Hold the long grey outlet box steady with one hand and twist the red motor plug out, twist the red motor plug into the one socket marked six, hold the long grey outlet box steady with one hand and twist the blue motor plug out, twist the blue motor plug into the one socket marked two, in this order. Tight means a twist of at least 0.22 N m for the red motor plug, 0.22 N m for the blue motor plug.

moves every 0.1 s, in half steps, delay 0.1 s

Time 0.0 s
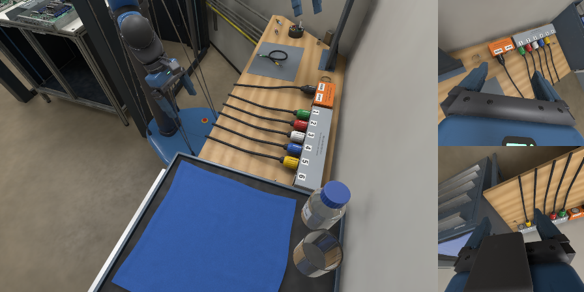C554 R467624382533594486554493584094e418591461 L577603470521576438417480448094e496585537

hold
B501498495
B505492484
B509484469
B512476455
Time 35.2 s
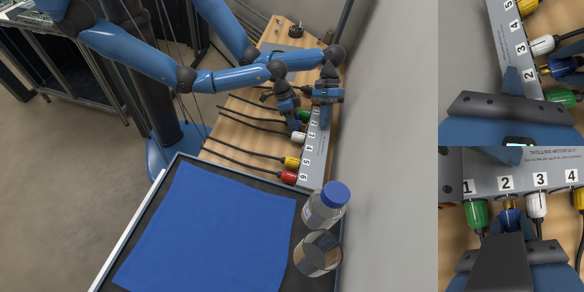C554 R566673397538586466465479409037e465631421 L586661386493576435439548563000e526642464

R506504498
hold
hold
R508504500
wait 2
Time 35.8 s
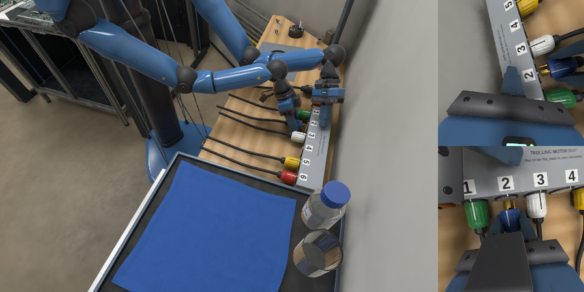C554 R566673397538586466465479409037e465631421 L586661386493576435439548563000e526642464

hold
R508506498501502502500
R508506498499504504500
R511504496
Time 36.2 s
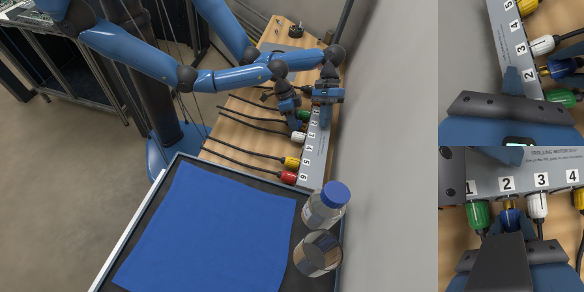C554 R566673397537586465464478409037e466629421 L586661386493576435439548563000e526642464

R513506496
R517506493
R518504492
hold
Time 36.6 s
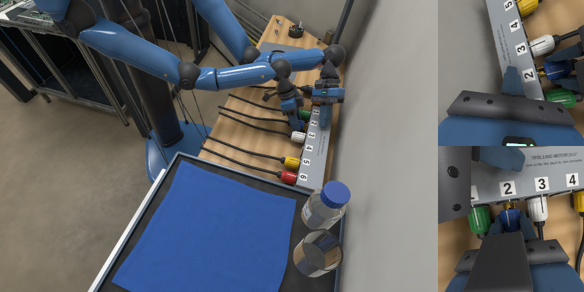C554 R569673396536586465464478409037e468626421 L586661386493576435439548563000e526642464

hold
hold
R513506494 L496542501
R518506492 L494542502
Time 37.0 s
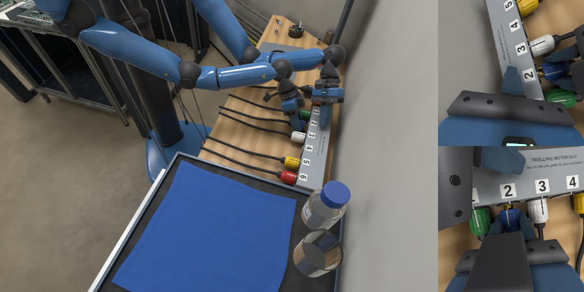C554 R569673396536586465464478409037e469625420 L586661386493576435439548563000e526642464

R520506492500500500500 L492542502
R526506490 L490542503
R527506487
R520506492499500498500
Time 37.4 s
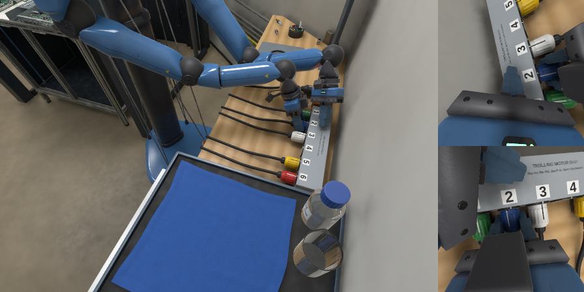C554 R571673395536586465464478409037e471622420 L586661386494575435440550563000e526643464

R520506492
hold
hold
R519506494513500494500 L490542503
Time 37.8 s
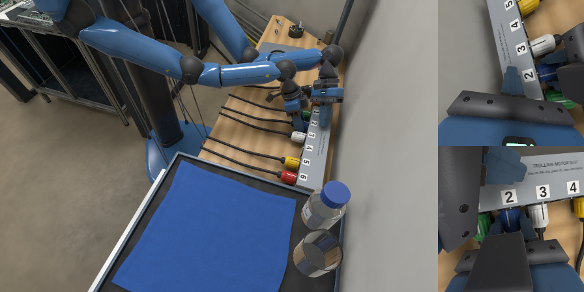C554 R571673395536586465464478409037e471621420 L586661386495575435440550562000e525643464

R515506495526500490500 L492542502
R514506498531500486500 L494542502
R512506498529500487500 L496542501
R512504498529500487500
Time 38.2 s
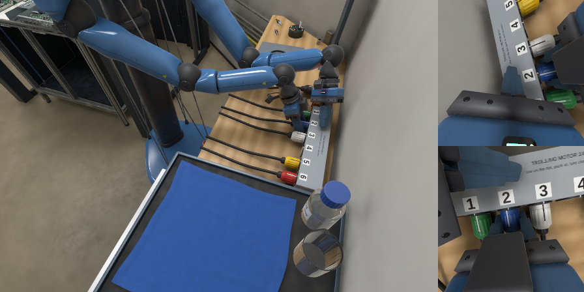C554 R571673396544589486463503407037e468626415 L586661386494576435439549563000e526643464

R512504498529500487500
R510504499526500490500 L498542501
R508504500518500492500
R504504499511500495500
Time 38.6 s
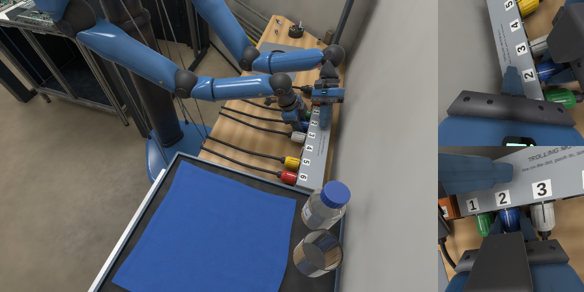C554 R571673396549587499464519409037e465629411 L586661386493576435439549563000e526642464

R502504499
hold
L500542500
hold
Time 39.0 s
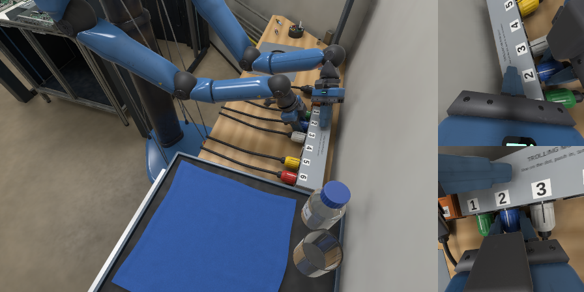C554 R571673396550587500464520409037e465630411 L586661386493576435439548563000e526642464

hold
R504504499
R506504498506500498510
R506504498506500498508
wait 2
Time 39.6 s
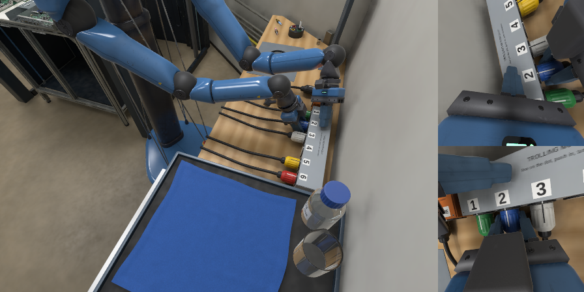C554 R571673396550586500464521409037e464630411 L586661386493576435439548563000e526642464

hold
hold
R503504497
R491484499
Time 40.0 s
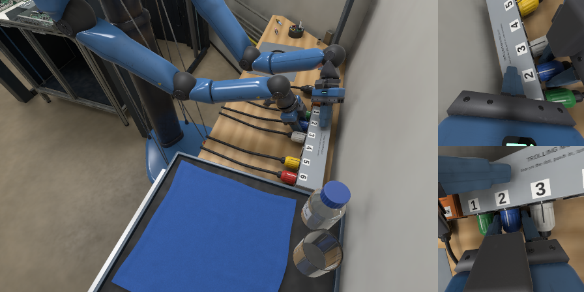C554 R571673396551586501465523409045e464630410 L586661386493576435439548563000e526642464

R479462498 L498538501
R474450496501500502500 L499514503
R471446494 L498486507
R468442497 L500458519
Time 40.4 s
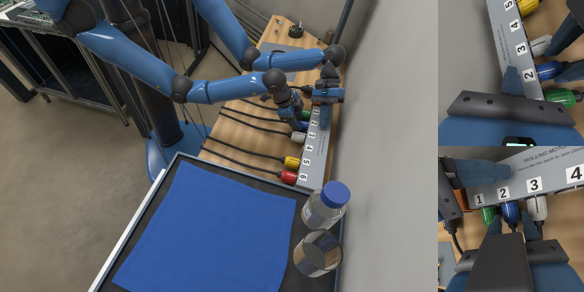C554 R566663396551586502464523409045e460634410 L586661386492577436438546564000e527642463

R463438501 L502436535
R463438501 L503438543
R468446499 L504448539
R483472499 L505472522
